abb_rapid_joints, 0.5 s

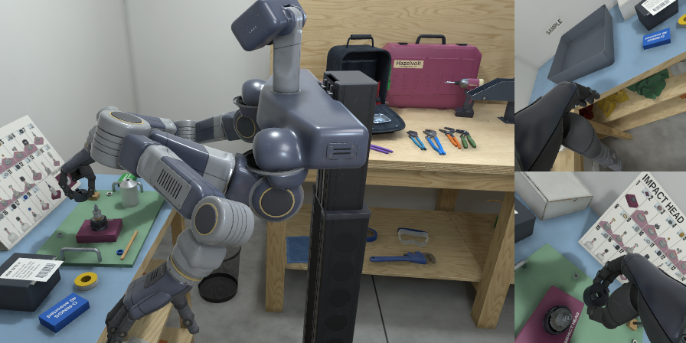R joints 37 72 -67 91 44 -85 43, 590 -172 140, 1 -1 -100, 100 -2 1, 32, tips 15 23 124, 24 69 126, 7 69 125, -10 42 56, -22 42 51. L joints -1 110 84 125 -79 -104 -122, 296 407 183, 0 0 -100, -100 0 0, 96, tips 15 12 123, 21 -106 124, 4 -106 125, -13 -107 122, -28 -104 102. Torso joints 560. Base. Camera 180 924 699, -8 -90 -42, -100 9 1
T_ROB_R: MoveAbsJ [37.3,72.0,-67.4,90.8,44.1,-85.0,42.9], vmax, fine, tool0;
T_ROB_R: g_MoveTo 31.7;
T_ROB_R: Set_thumb [15.2,22.7,124.1];
T_ROB_R: Set_index [24.0,69.4,125.5];
T_ROB_R: Set_middle [6.6,69.3,124.9];
T_ROB_R: Set_ring [-10.4,42.4,55.9];
T_ROB_R: Set_little [-21.9,41.7,51.2];
T_ROB_L: MoveAbsJ [-0.7,110.1,83.7,125.0,-79.1,-104.3,-122.1], vmax, fine, tool0;
T_ROB_L: g_MoveTo 96.0;
T_ROB_L: Set_thumb [15.1,12.0,123.1];
T_ROB_L: Set_index [21.1,-105.7,124.2];
T_ROB_L: Set_middle [4.0,-106.2,125.3];
T_ROB_L: Set_ring [-12.5,-106.9,121.5];
T_ROB_L: Set_little [-28.1,-104.4,102.2];
Set_torso [560.2];
Set_base [0.0,0.0,0.0];

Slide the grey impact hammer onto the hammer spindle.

T_ROB_R: MoveAbsJ [43.2,71.4,-64.3,93.0,63.9,-78.6,9.6], vmax, fine, tool0;
T_ROB_R: g_MoveTo 17.0;
T_ROB_R: Set_thumb [16.1,36.0,121.4];
T_ROB_R: Set_index [22.9,61.9,124.1];
T_ROB_R: Set_middle [6.5,63.4,123.0];
T_ROB_R: Set_ring [-10.7,42.7,55.6];
T_ROB_R: Set_little [-21.3,41.1,51.5];
